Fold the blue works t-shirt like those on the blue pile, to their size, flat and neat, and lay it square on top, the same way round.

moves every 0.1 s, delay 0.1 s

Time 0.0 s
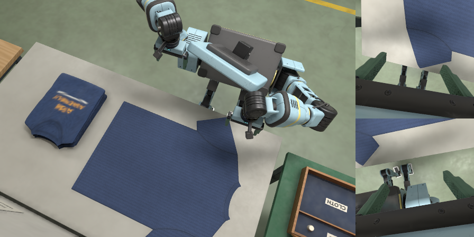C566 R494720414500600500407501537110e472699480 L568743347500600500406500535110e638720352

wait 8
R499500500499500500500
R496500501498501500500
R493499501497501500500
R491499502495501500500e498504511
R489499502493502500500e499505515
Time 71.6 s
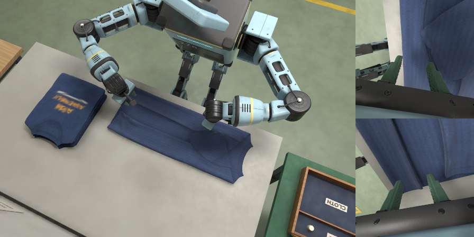C566 R444777400511598518440521423049e398722457 L542777368511598519440522423050e613717360

R530499496498517503500 L466500484497516504500
R529499495497517503496 L466499484497516504500
R528500496497516503500 L466500484498517504500
R528499496498516503500e510497483 L466500484498517504496
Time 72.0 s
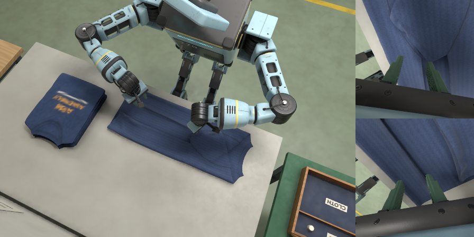C566 R457777398509599512422515440045e401723450 L527776362510599512422515439047e599716357

R529499496498517503500e512497481 L466500484497516503500
R529499496498517503495e513498481 L465499485497516503500
R528500496498517503500e514498481 L465499485497517504500
R528499496498517503500 L466500484497517504495
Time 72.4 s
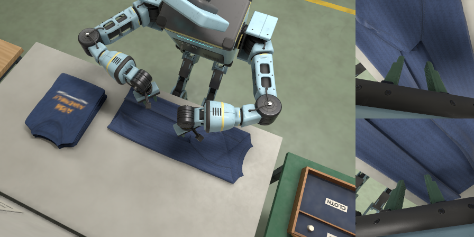C566 R469777396506600507409508460040e406722443 L513776355508599507409510460043e585717356

R529499496498517503500 L466500484497516504500
R529499496498516503496 L465499485497516504500
R528500496498516503500 L465500485497517504500
R526499496498516503500 L468500486498516503500
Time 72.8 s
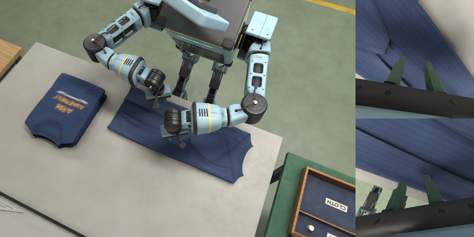C566 R481776394502600502401503484036e414721433 L498776348503600502401504484038e572717358

R516499498498510501500 L480500491499510502500
R506500499499503500500
L499500499499500501500
hold
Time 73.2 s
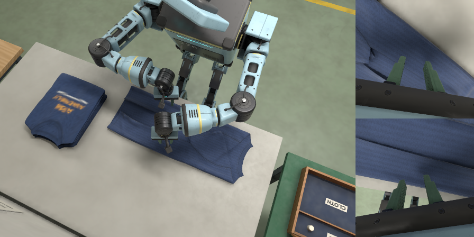C566 R488776393500600500400500499036e419721428 L489776345501600501400501499038e564718360

B500500499
B501499492
B504496478
B506493462
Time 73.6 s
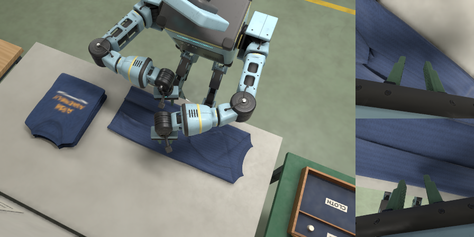C566 R488776393500600500400500499036e419721429 L488776345500600500400500500038e563718360

B508491448
L499500501 B509489437
B510488431
B511487429
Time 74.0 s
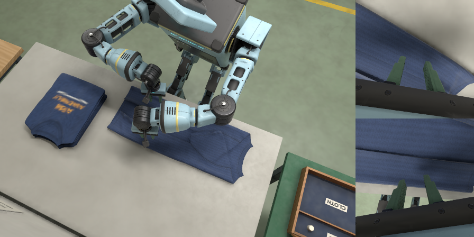C566 R471776400500600500401500513036e408721445 L464776352500600500401500514038e541718356

B511488431
B509489436
B508491445
R501499501 B506493458
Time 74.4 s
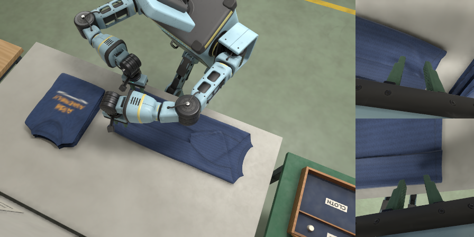C566 R449776414500600500406500533036e397721471 L432776369500600500406500534038e508717357

B504495473
hold
hold
hold
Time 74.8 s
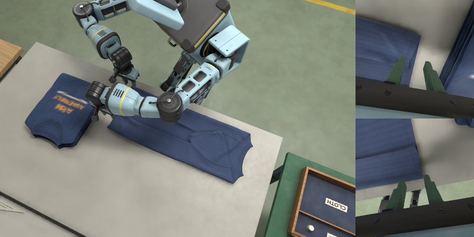C566 R440776422500600500409500542036e394721483 L420776378500600500409500542038e494717359

hold
hold
hold
hold
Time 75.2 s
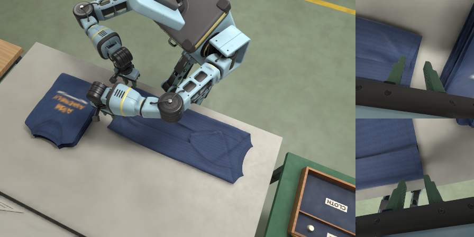C566 R441776422500600500409500541036e394721483 L421776377500600500409500542038e495717359

hold
R500507499 L502507498500500500497
R500515499 L503515496
R501519498 L504519495
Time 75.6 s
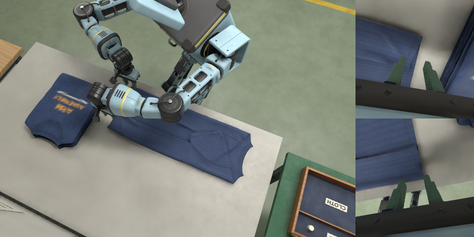C566 R441777421500600500409500541036e394722483 L421777377500600500409500542037e495718359

R501518498500500500497 L504518495
R500517498 L505518495
R500517498 L505518495
R500518498 L504518495
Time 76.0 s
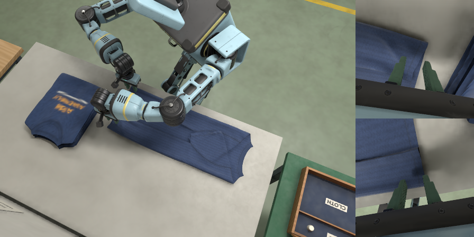C566 R441786421500600500409500541033e394726482 L423786375500600500409500542035e497722358

R500517498 L503517496
R500510499 L502510497
R500503500 L501504499
L500500500500500500497
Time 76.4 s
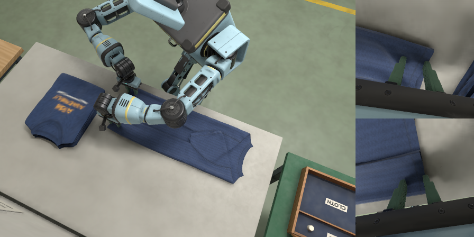C566 R441791420500600500409500541033e395730482 L424792373500600500409500542035e498725357

hold
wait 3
R500501500 L500501500
R500502500 L500503500
R500503500 L500504500
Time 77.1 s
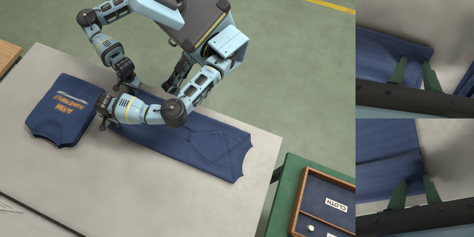C566 R441792420500600500409500541033e395730482 L424792373500600500409500542032e498725357

R500503500 L500504500
R500504500 L500504500
R500504500 L500504500
R500503500 L501504500
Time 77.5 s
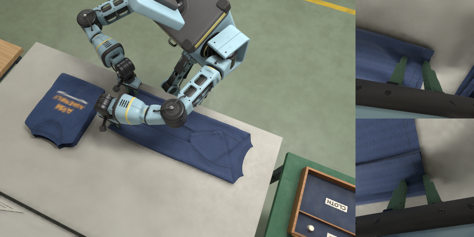C566 R441793420499600500409500541033e395731482 L424793373500600500409500542032e498726357

R500503499 L501504500
R500504499
R500504500500500499500 L500504500
R500503500
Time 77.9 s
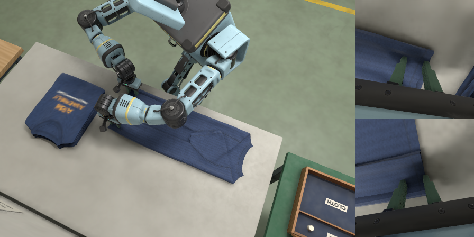C566 R441794420499600500409499541033e395731482 L424794373500600500409500542032e498727357

hold
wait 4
R501503500500500500490 L501504500500500500492
R502503499500500500490 L503504499
R503503498500500499490 L504504498500500499490
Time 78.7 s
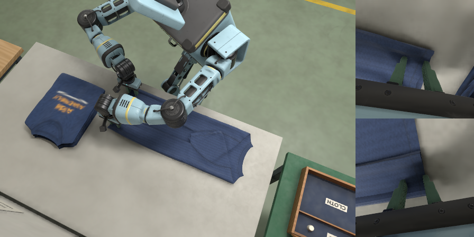C566 R441794420500600500409500541029e395731482 L424794373499600500409500542029e498727357

R504503498 L505504498
R504503498500500500490 L505504498500500499490
R505503498500500500490 L505504497500500500490
R505503498500500499496 L505504497500499500497
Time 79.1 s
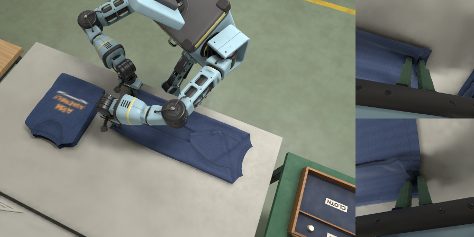C566 R442794419500600500409500541012e396732481 L425794373500600500409500542010e499727356

R504503498 L505504497
R503504499501500500495 L504504498500500499500
hold
R501503500
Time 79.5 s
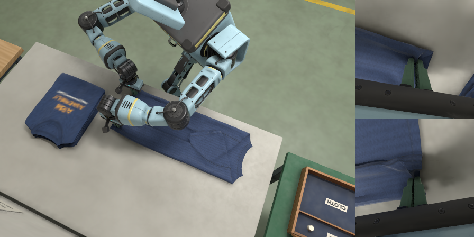C566 R444794419500600500409500541002e397732479 L427794372499600500409499541005e501727355

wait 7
R500504500
L501505499
hold
hold
R500503500 L502504499
hold
hold
hold
R501504500
hold
hold
R500503500500500499500
hold
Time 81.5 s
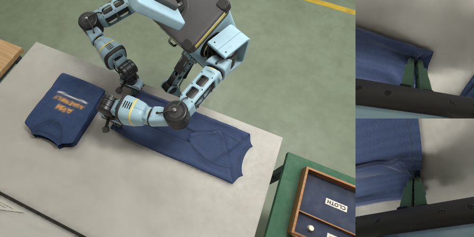C566 R444794419499600500409499541002e397732479 L427794372499600500409500542005e501727355

L501505499
hold
R500504500 L501504499
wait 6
R500503500
hold
hold
R500504500
hold
hold
hold
L501505499
hold
R500503500 L501504499
hold
hold
R500504500
hold
hold
hold
hold
R500503500
hold
hold
R500504500
hold
hold
L501505499
hold
hold
R500500500 L501501499
R500496500 L501498499500500499500
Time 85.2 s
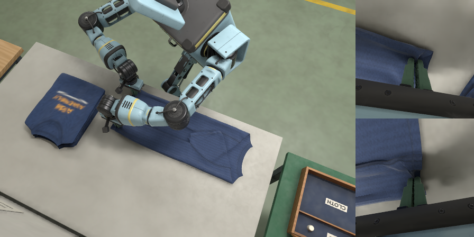C566 R444794419500600500409500541002e397732479 L427794372500600500409500542005e501727355

R501493499 L501494498500500499495
R501490499 L501491499
R502488500 L502488499
R502487500 L503488499
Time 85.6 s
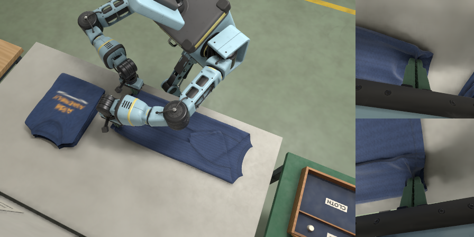C566 R444791418500600500409500541002e397731479 L427791372501600500409501542002e501725355

R502487499 L502487499
R502487499 L502487499
hold
L500498500
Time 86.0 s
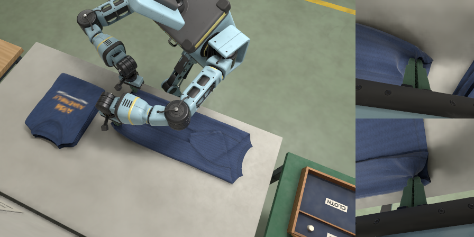C566 R445786418500600500409500541002e397728478 L428786371501600500409500542002e502722353

R500500500
L500500500
hold
hold
hold
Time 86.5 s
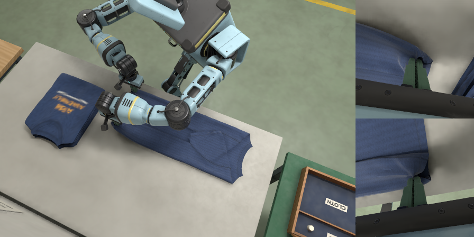C566 R445785418500600500409500541002e397728478 L428785371501600500409501542002e502722353

R498505500 L498505501
R497510501 L496509503500500501500
R497513501 L496512503
R498512501499500501500 L497511501
R498511501 L499510500
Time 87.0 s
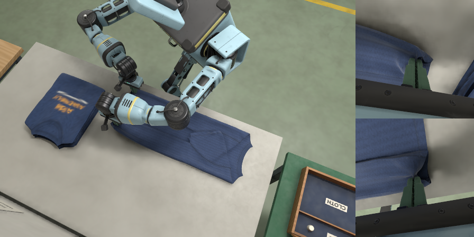C566 R444788418500600500409500541002e396730479 L427788372500600500409500542002e501724354

R499509501 L499509500
R499507500 L499507501
R500505500 L500506501
R500503500 L500503500
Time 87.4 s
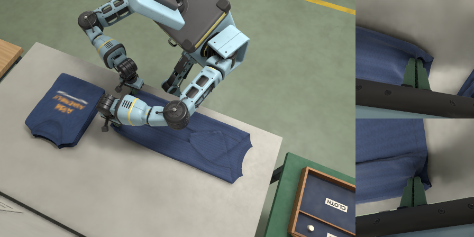C566 R444792419499600500409500541002e397732480 L427792372500600500409500542002e501726355

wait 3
R500501500
L500501500
R500501500
R500501500 L500502500
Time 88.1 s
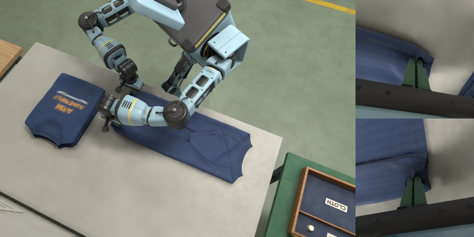C566 R444793419499600500409500541002e397732480 L427793372500600500409500542002e501726355

R499501501500500500511 L499501500500500500511
R497501502 L497501501
R496501502500500500511 L496501502500500500513
R496500501 L496501502
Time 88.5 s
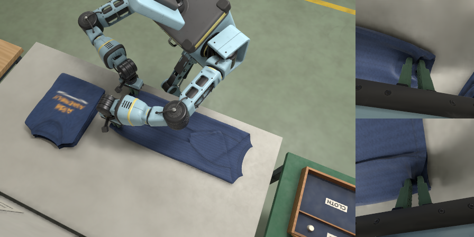C566 R443793419499600500409500541013e396732480 L426793372500600500409500542013e500726355

R496500501500500500506 L496500502500500500506
R496500501 L497500502
R497500502500500500506 L497500501500500500507
R497500502 L497501501
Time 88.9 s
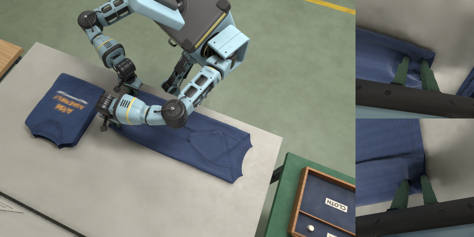C566 R442793420499600500409500541025e396732482 L425793373500600500409500542025e499727357

L497500501
R499499500
R499499500
hold
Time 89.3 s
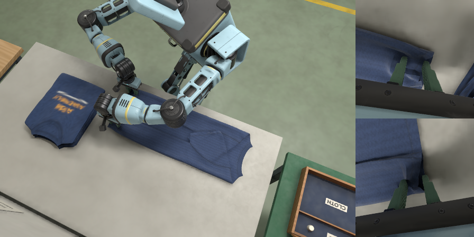C566 R441793420500600500409500541031e395732483 L424793374500600500409500542031e498727357

hold
hold
R500495500 L500495500
R500490500 L500490500
R500487500 L500487500
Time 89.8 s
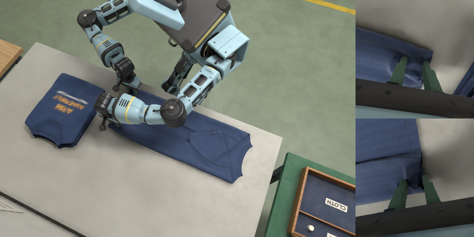C566 R441792420499600500409500541031e395732483 L424792374500600500409500542031e498726357

R500487500 L500488500
R500488500 L500488500
R500489500 L500488500
R500493500 L500492500
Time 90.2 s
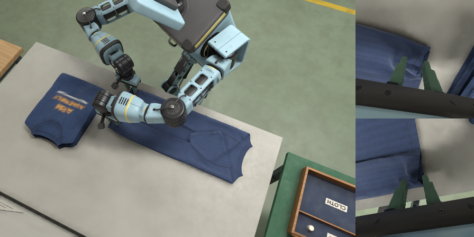C566 R441786420499600500409500541031e395729483 L424786374500600500409500542031e498724357

hold
R500500500
hold
R500500500500500499507 L499501500500500500506
R499502500500500498500 L497503500499500498500
R497505500499500496508 L494505500498500496513
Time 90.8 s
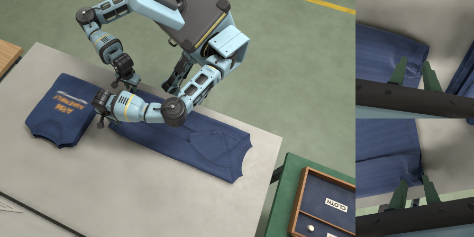C566 R441785420500600500409500541037e395728483 L423785374500600500409500542031e498723357

R497506500498500495500 L493507501497500495500
R497507500498501495500 L493507501498500495500
R498508500 L496508500499499497500
R500509500 L499509500
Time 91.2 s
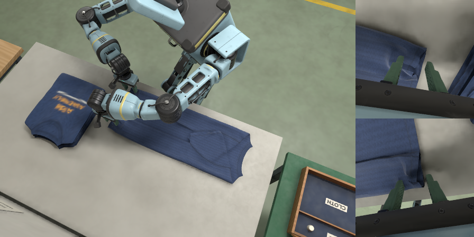C566 R440787420506600497409507542045e393731486 L421788374506600497409507542044e492724362

R501510500 L500510500
R501510500 L500510500
R500507500 L500507500
hold
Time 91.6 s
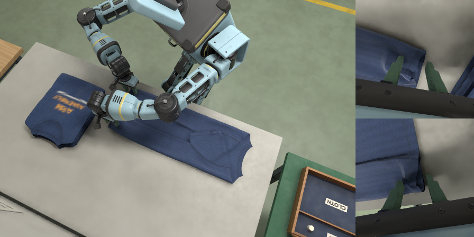C566 R440791420507600497410508542045e394733487 L421792374507600497409508541044e491726363

hold
hold
hold
R500502500 L500502500
R500503500 L500504499
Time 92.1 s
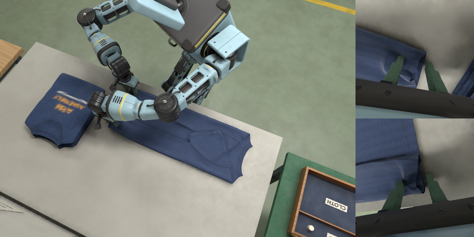C566 R440792420507600497410508542045e394734487 L420792374507600497409508541044e491726363

R500504500 L501504499
R500504500 L500504500
R500504500 L500504500
R500503500 L500504500
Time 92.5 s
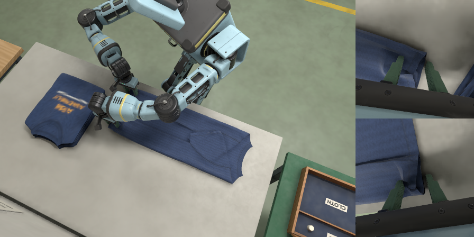C566 R440794420507600497410507542045e394735487 L421794374507600497409508541045e492727363

R500503500 L501505500
R500504499
R500504499 L500504500
hold
hold
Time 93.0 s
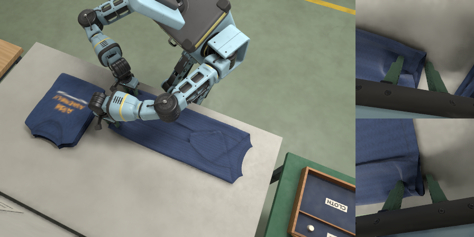C566 R440795420507600497410507542046e394735487 L421794374507600496409508541044e491727363

hold
hold
R500503499
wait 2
R501503499499500499495 L501504500500500500496
R502503499 L502504499
R503503498499500498489 L503504499500500499491
R504503498 L503504499500500499500
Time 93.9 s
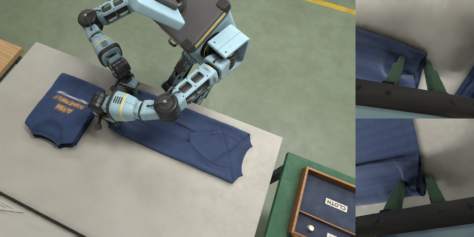C566 R440795420507600497410507542041e394735487 L421794374507600496409508541040e491727363

R504503498500499498492 L503504499500501499493
R504503498499499498500 L503504498500500499500
R503503498499500498497 L503504498500500499495
R504503498 L503504498499500498500
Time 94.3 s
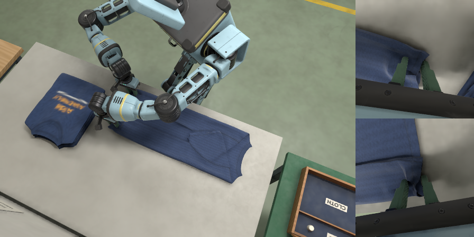C566 R441795420509600496409510541027e394736487 L422794373509600496409510541028e492727363

R504503498500500498493 L503504498499500498495
R504503498499500497500 L504504498499500498500
R502503500
L502504499500500499500
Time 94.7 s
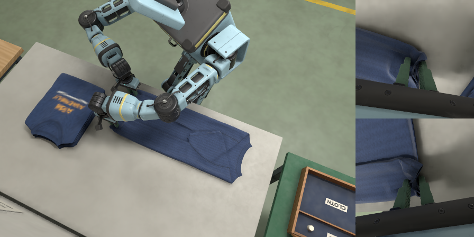C566 R442795419512599495410513541018e394737487 L423794373512599494410513541019e491726363

hold
hold
R501503500500500500503
hold
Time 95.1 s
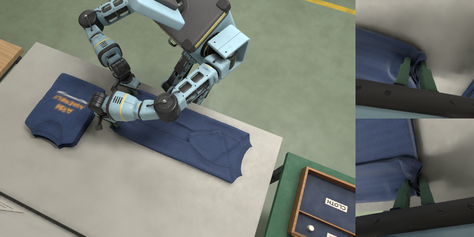C566 R442795419512599494410513541018e394737487 L423794373512599494410513541018e491726363

hold
R500504501501500499497
hold
hold
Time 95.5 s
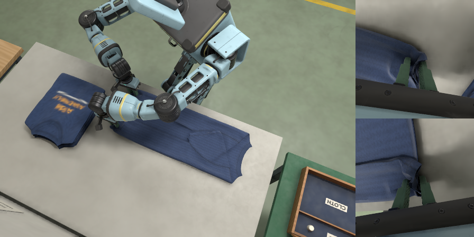C566 R442795419512599495410513541019e394737487 L423794373512599494410513541019e491726363

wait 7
R502503500500500499493 L501503499500500499493
R503503499 L502503499499500498500
R503503499499501498493 L504503498499500498491
R504503499499501497495 L504503498499500498500
